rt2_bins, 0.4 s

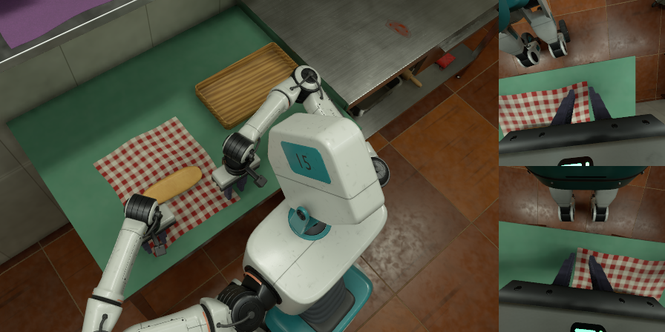R 311 -7 47, 0 0 -100, 14 99 0, 35. L 347 262 48, 0 0 -100, 14 99 0, 35. Base. Camera -26 396 1235, 27 -37 -89, -71 -70 7

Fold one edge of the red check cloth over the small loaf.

0 117 132 104 128 128 128 185 116 130 103 128 128 128 185 128 128 128
